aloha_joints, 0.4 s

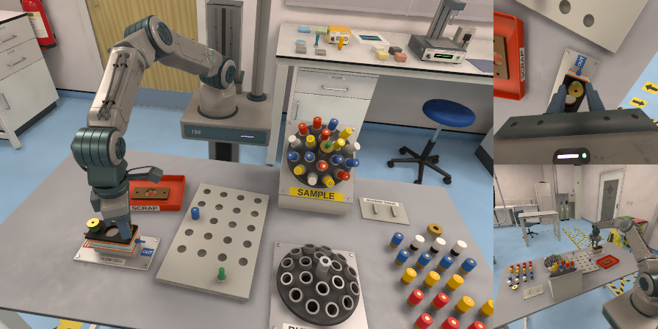R joints 24 55 32 61 -27 71 -109, 711 -103 101, 0 0 -100, 91 40 0, 34. Torso joints 518. Camera 1119 184 653, -77 -4 -63, -9 99 5
[0.424, 0.965, 0.561, 1.062, -0.478, 1.234, -1.897, 0.31, 0.518]

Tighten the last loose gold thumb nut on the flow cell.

[0.430, 0.969, 0.576, 1.061, -0.492, 1.238, -2.016, 0.16, 0.518]
